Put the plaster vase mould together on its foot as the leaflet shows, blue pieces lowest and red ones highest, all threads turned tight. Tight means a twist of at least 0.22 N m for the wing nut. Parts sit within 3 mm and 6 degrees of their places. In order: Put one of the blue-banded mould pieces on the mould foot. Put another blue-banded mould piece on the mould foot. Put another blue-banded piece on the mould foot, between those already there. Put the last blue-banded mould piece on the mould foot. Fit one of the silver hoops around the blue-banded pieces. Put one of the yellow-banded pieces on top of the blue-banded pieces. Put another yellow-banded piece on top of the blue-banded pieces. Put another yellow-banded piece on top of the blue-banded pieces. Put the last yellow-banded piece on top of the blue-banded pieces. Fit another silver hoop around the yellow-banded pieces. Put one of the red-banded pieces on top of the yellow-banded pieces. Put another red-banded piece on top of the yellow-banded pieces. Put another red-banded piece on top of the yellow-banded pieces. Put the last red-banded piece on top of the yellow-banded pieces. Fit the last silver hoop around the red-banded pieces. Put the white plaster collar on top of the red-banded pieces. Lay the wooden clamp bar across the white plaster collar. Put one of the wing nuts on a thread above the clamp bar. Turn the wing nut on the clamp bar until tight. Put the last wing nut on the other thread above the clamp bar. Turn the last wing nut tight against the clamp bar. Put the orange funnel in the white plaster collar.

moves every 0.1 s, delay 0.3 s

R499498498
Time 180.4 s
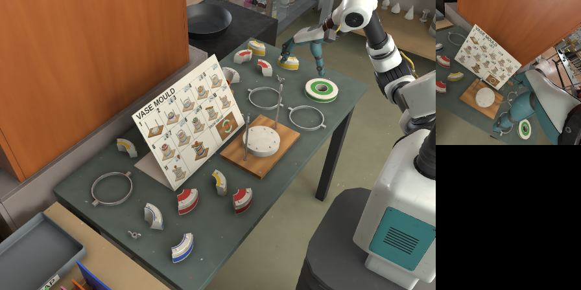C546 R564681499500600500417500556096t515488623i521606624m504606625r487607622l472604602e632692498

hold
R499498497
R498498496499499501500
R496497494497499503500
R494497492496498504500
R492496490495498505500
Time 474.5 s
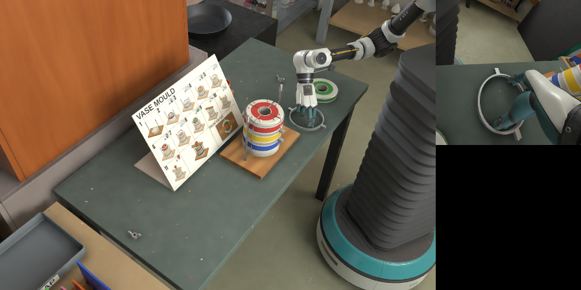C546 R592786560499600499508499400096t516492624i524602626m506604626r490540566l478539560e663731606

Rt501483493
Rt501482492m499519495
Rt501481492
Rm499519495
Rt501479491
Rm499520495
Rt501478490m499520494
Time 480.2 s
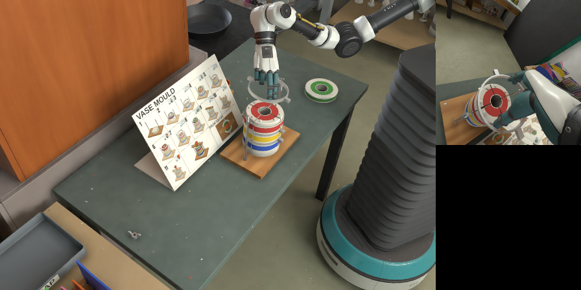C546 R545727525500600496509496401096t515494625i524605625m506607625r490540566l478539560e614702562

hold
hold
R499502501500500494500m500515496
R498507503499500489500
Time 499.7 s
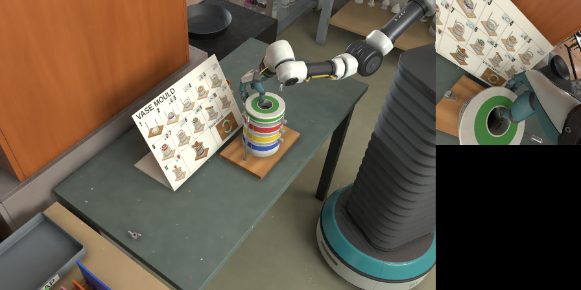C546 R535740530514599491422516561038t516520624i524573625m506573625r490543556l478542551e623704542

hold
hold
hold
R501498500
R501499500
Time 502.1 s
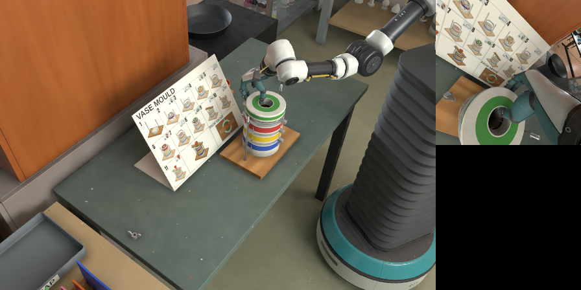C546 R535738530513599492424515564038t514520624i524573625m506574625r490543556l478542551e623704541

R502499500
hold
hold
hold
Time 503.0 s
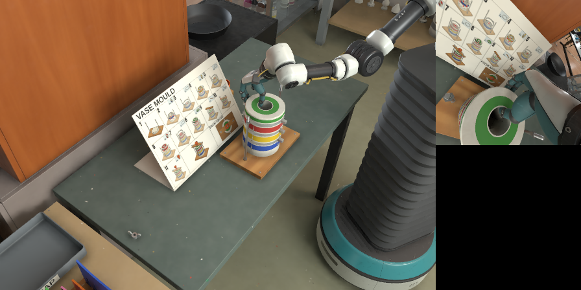C546 R535740530513599493425514565038t515520624i524573625m507573625r490543556l478542551e623704541

hold
R502501500500500500500t502524494i498488498m500489497
Rt501508498i499496499m500496499
Rt500499500i500501500m500501500
Rt500497500i500503500m500503500
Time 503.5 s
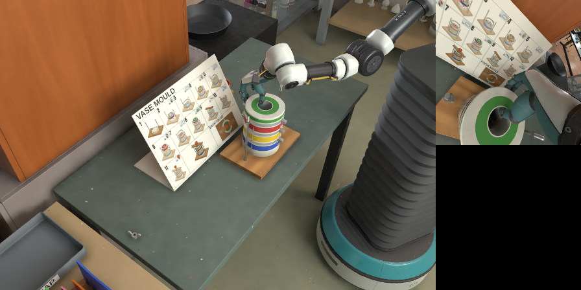C546 R535740530513599493425514565038t515520624i524573625m507573625r490543556l478542551e623703541

R502500499t500496500i500505500m500505500
Rt500491500i500510500m500510500r500498504l500498504
Rt500493500i500511500m500506500l500499503
Rt500496500i500511500r500498507l501498506
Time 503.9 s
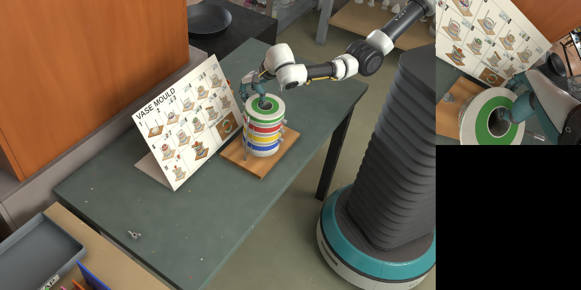C546 R535741530513599493425514565044t515517624i524575625m507576625r490543556l478542551e623704541

Rt500501500i500509500r500500504l500499503
Rr500500502l500500503
Rr500500502l500500502
Ri501503501
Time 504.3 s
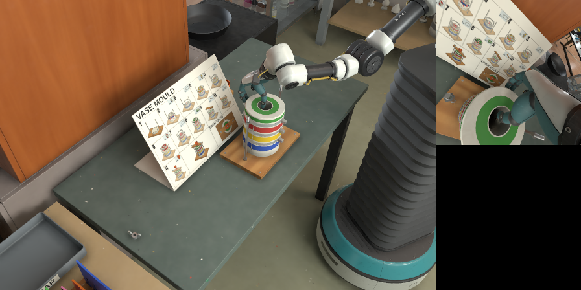C546 R535741530512599493425514565059t515510624i523584625m507583625r490541561l479540556e623704541

Ri501497501r500500502
Ri501496501r500500502l500500501
R502494500i500496500
R502485499i500496500r500499501
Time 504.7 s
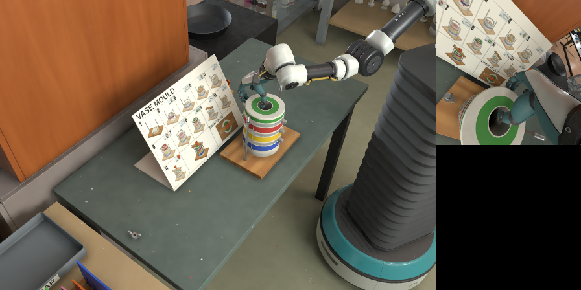C546 R535741530512599493425514565059t515512624i524588625m507583625r490541564l478540558e623704541

R501477501t500498500i500499500m500502500r500499501
R500475505500501502500l501499501
R498478516501502504500
R496483529501503506500
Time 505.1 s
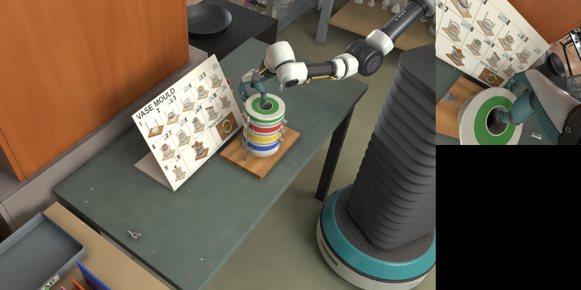C546 R535737530513599493425514565057t515511624i524584626m507583625r490540566l478540559e623703540

R494485543501504508500
R492485553502504511500
R492485554502504512500
R494488543502504510500
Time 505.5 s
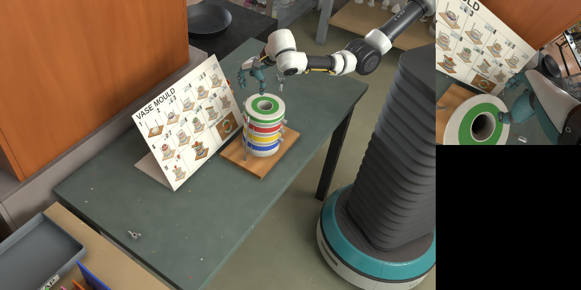C546 R533730540505600493427508568060t514510624i524584626m507584625r490540566l479539560e622706546

R496491527502503506500
hold
R501497501
hold
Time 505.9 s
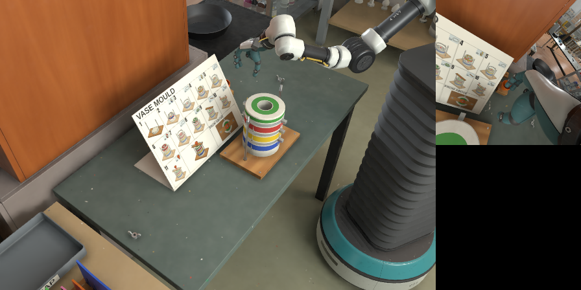C546 R529725559491600496430497571060t514510624i524584626m507584625r490540566l479539560e623711556

hold
hold
B504499506
B513498517
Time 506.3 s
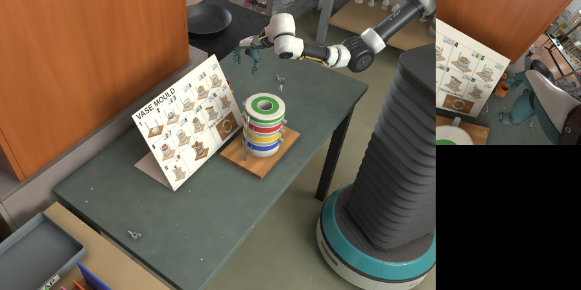C546 R529725559491600496430496572060t514510624i524585626m507584625r490540566l479539560e623711557

B523496530
R496501497500500500500 B531495541
B537494549
B541494555
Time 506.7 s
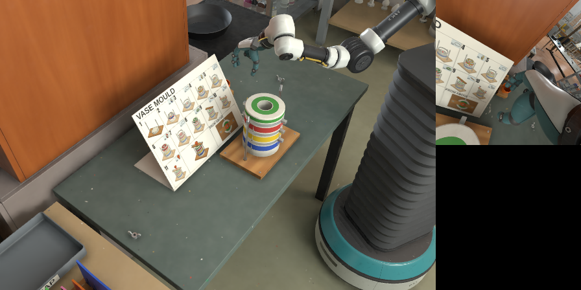C546 R526724554490599496428496569060t514510624i524585626m507584625r490540566l479539560e620711555

B543494557
B543495557
B540495554
B535495548
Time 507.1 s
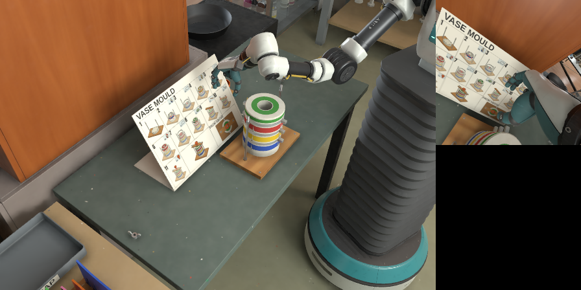C546 R506725519492599494418496556060t514510624i524585626m507584625r490540566l479539560e599711535

B529495539
B520497528
B511498516
hold
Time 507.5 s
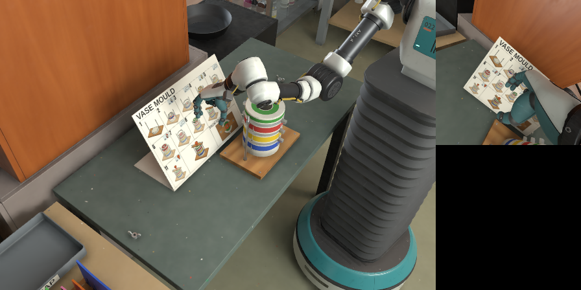C546 R496725487493600494410496544060t514510624i524585626m507584625r490540566l479539560e586711516

hold
hold
hold
hold
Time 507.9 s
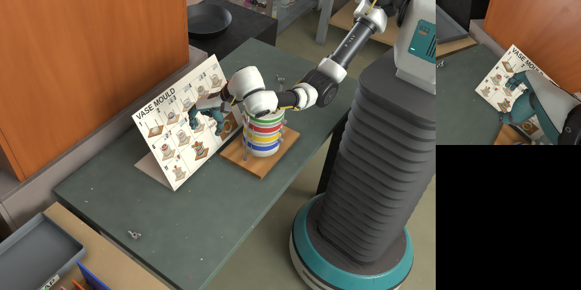C546 R495725481492599493409496542060t514510624i524585626m507584625r490540566l479539560e584712513

hold
hold
hold
hold
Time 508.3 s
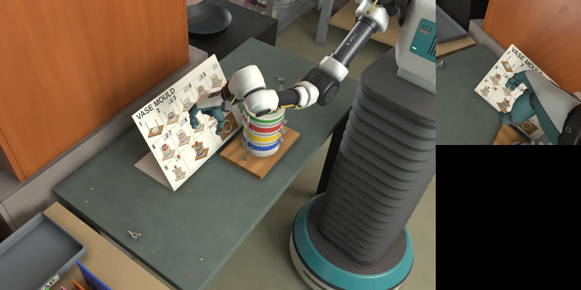C546 R495725481493600493409496542060t514510624i524584626m507584625r490540566l479539560e584711512

hold
hold
R496496507502499499500
R489493516504497498500
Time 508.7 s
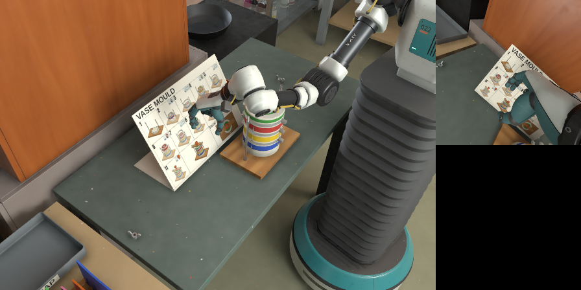C546 R495725481493599493409496542060t514510624i524584626m507584625r490540566l479539560e584711513

R478487530507493496500
R471483541509490493500
R465479550511488492500
R465478552512487492500
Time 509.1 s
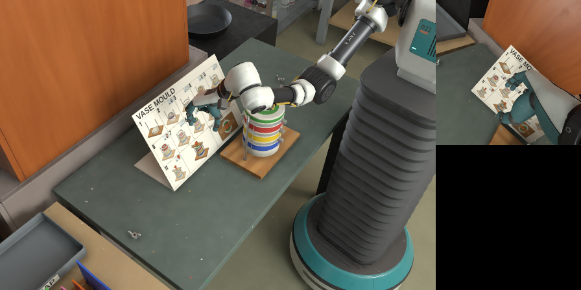C546 R492724485495600497408496539060t514510624i524584626m507584625r490540566l479539560e581710514

R469478553512487493500
R476479551510487494500
R486484550507488494500
R494488549504489494500
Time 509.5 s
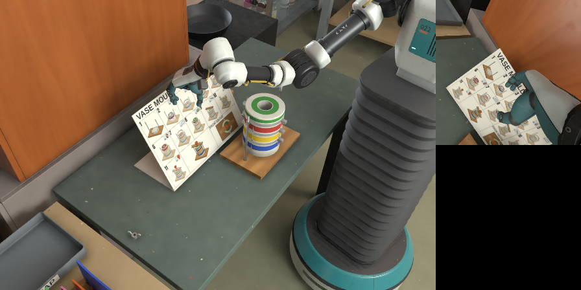C546 R477716508506599514402503521060t514510624i524585626m507584625r490540566l479539560e566698525

R505493549501492494500
R512496549498495494500
R517498548496499493500
R518499549495503491500
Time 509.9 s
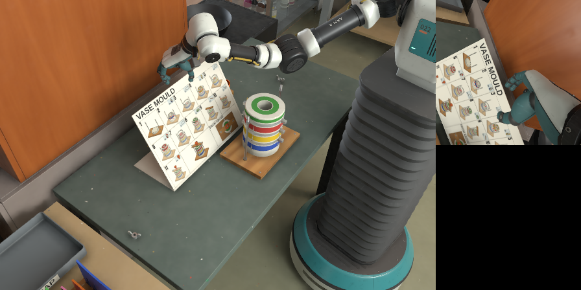C546 R473711528512597522401511506060t514510624i524585626m507584625r490540566l479539560e560696539

R516498553495509489500
R512497558495514488500
R506497565495519487500
R501499569495523487500
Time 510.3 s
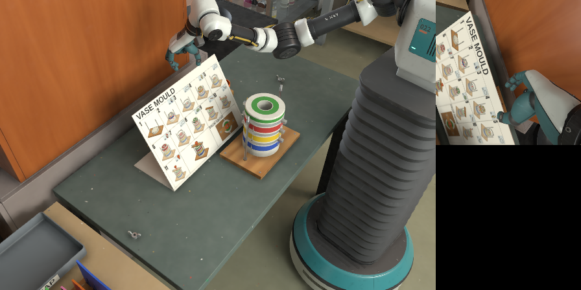C546 R479711548524596515403523508060t514510624i524585626m507584625r490540566l479539560e560696560

R499503567495524489500
R499510563496522492500
R500518555497519497500
R502525546499516501500
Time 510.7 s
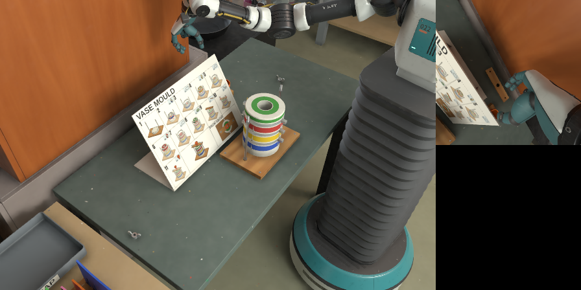C546 R481712574542591498415541533060t514510624i524585626m507584625r490540566l479539560e557685572

R504531536501513505500
R506533528502510507500
R507532520503507509500
R508531516503505509500
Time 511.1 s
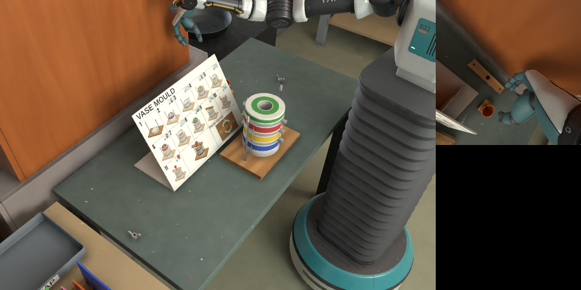C546 R480722593542590486425543551060t514510624i524585626m507584625r490540566l479539560e558682580

R508531512502503509500
R508532511502503509500
R509534509503502510500
R510537509504502511500
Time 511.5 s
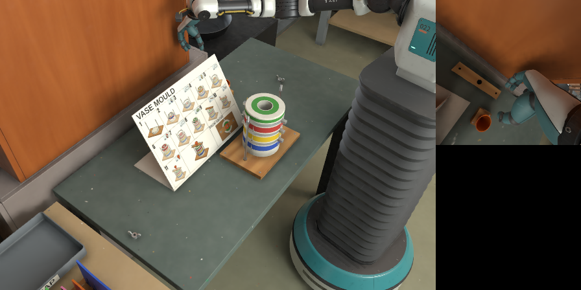C546 R482735600530594486425532558060t514510624i524585626m507584625r490540566l479539560e568684597

R511540509504501512500
R511542509504501512500
R511541508504500512500
R510539507504500512500
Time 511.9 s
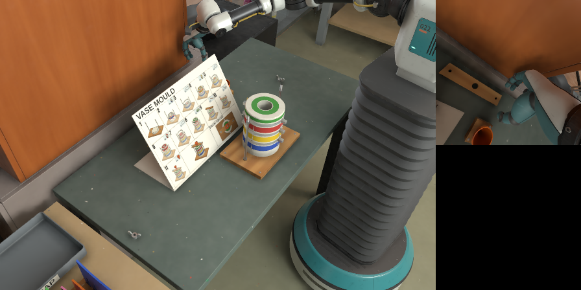C546 R484751604515598490423518561060t514510624i524585626m507584625r490540566l479539560e575680607

R508534507504499511500
R507529506504499509500
R505517504
R503507501501500503500
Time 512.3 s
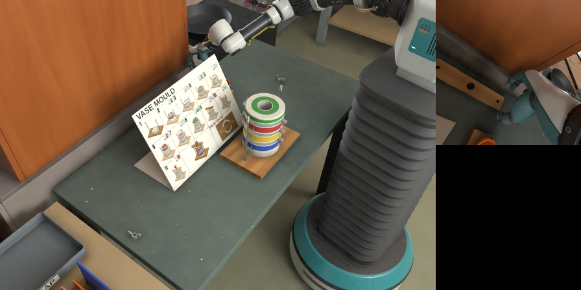C546 R486767608500600495421503561060t514510624i524585626m507584625r490540566l479539560e583691608

hold
R502498499500500500500
hold
hold
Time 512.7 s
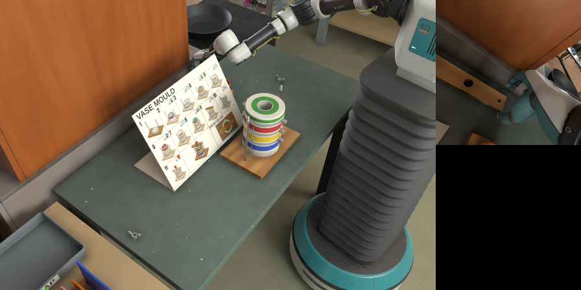C546 R487772609494600497421497561060t514510624i524585626m507584625r490540566l479539560e586696607

R497509502
R495520504
R496527502
R498524500
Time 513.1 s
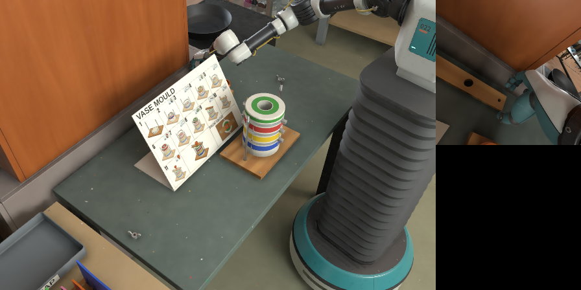C546 R487773610495600497421498561060t514510624i524585626m507584625r490540566l479539560e586697606

R499524502
R498518501m500503500
R499509501500500499500m499505500
Rt501513500i500489499m500501500
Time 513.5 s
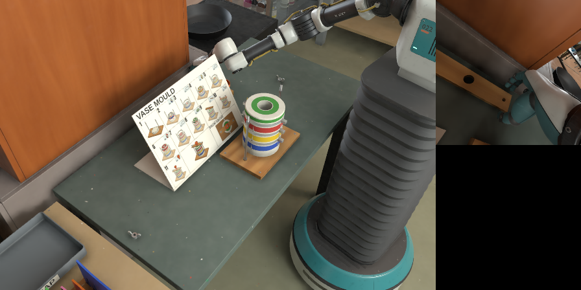C546 R486783610494600497421497561058t514510624i524585626m507581625r490540566l479539560e585708595

Rt501513500
Ri500488500
R500499501t500499500i499500500m499500500
Rt500506499i499497499m500497499r500500499l500500499
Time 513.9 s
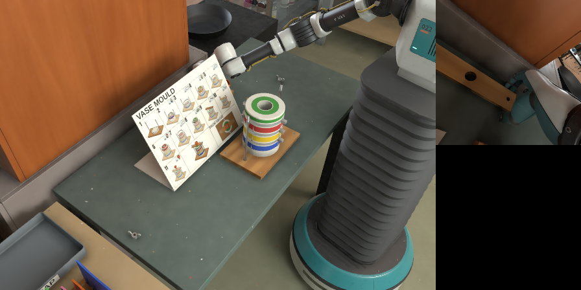C546 R485786610494600498421497561048t515516624i524577625m507579625r490540566l479539560e584710592

Rt501514498i499493499m500494499r500500497l500500497
Rt502521496i499490498m500493498l501500497
Ri499491499r500500497
Rt501522496i499489499m500493499r500500497l501501497
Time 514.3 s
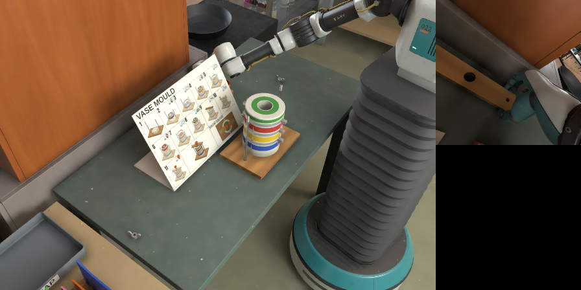C546 R485786610495600498421497561045t515516624i524576625m506576625r490540565l479539559e584709592

Rr500500497
Ri499489498r500500497
Rr500500497l500500498
hold
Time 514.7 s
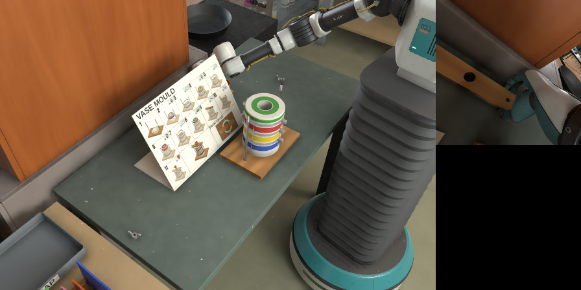C546 R485786610495600497421498561043t515517624i524575626m507575625r491540561l479540555e584709592

R503498501m499493498r500501497l500500498
R511498508
R520498517
R527498525r499501499l500501499
R530497528
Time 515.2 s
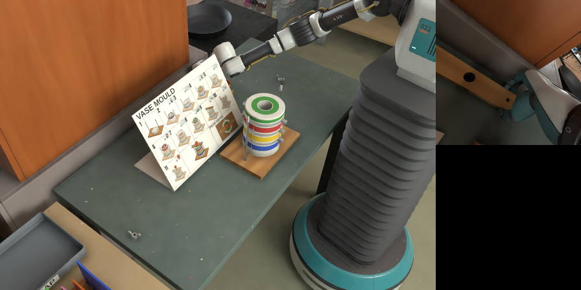C546 R485786611495600497421498561043t515517624i524575625m506575625r491540558l479540553e584709592

R530498529
R529498529r500502499l500501499
R528498528
R528498528
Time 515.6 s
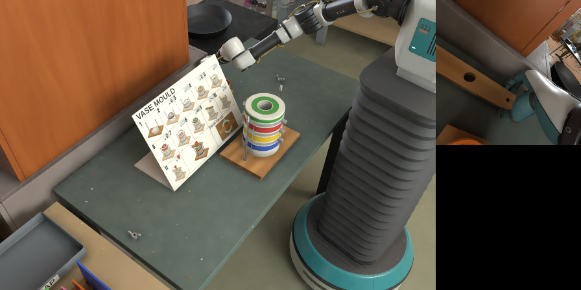C546 R495786620495600498421498561043t515518624i524575625m506576625r490541557l479541552e590703605

R526498525
R522497521t501516498i499491499m500494499
R514498512t500505500i500497500m500498500
Rt500499500i500501500m500501500
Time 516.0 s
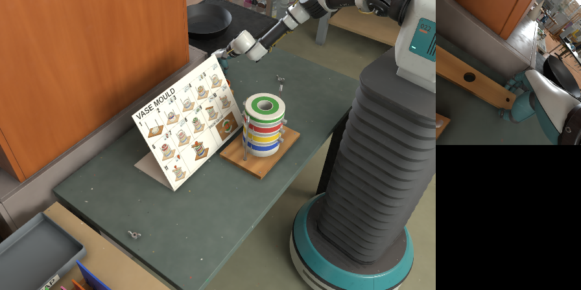C546 R507786633495600497421498561043t515518624i524575625m506576625r490543556l478542551e596691617

R502498499t500497500i500503500m500503500
Rt500495500i500505500m500505500
Rt500489500i500511500m500511500r500498504l500499504
Rt500488500i500508500m500508500r500499504l500499503
